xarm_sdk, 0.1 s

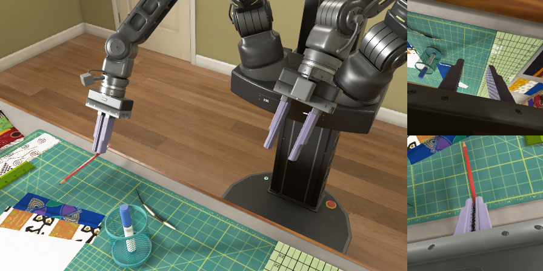R 622 -347 46, 51 1 -86, 1 -100 0, 5. L 565 111 208, 53 -9 -84, 8 100 -6, 42. Camera 1122 276 683, -67 -41 -62, -53 85 0
right.set_servo_cartesian([622.3, -347.4, 46.1, -179.7, -30.8, 0.4])
right.set_gripper_position(40)
left.set_servo_cartesian([565.1, 111.1, 208.0, -175.7, 32.6, 177.8])
left.set_gripper_position(324)

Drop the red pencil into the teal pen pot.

right.set_servo_cartesian([632.5, -336.0, 91.2, -182.3, -30.8, 4.7])
right.set_gripper_position(0)
left.set_servo_cartesian([565.2, 111.5, 208.0, -175.7, 32.6, 177.8])
